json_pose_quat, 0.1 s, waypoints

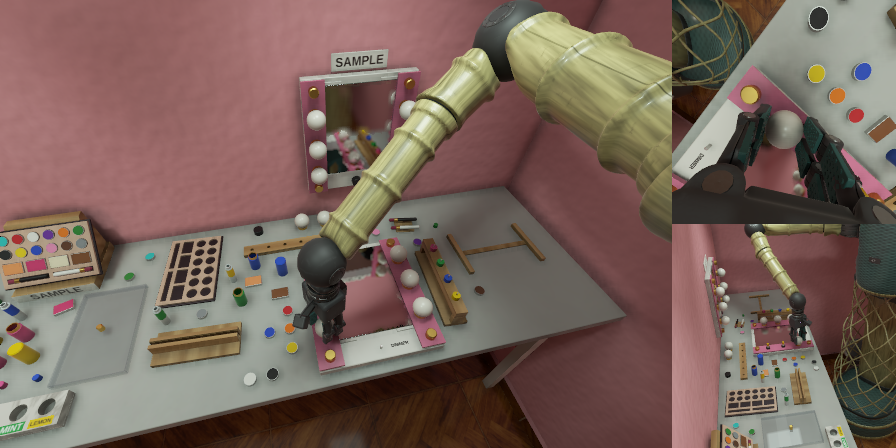R 508 -236 876, 0 0 -100, 97 -24 0, 44. Camera 284 7 1541, 43 -55 -72, -79 -61 0
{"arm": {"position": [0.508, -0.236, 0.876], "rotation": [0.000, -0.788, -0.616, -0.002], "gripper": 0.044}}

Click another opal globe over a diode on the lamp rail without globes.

{"arm": {"position": [0.509, -0.236, 0.863], "rotation": [0.002, -0.791, -0.612, 0.000], "gripper": 0.034}}
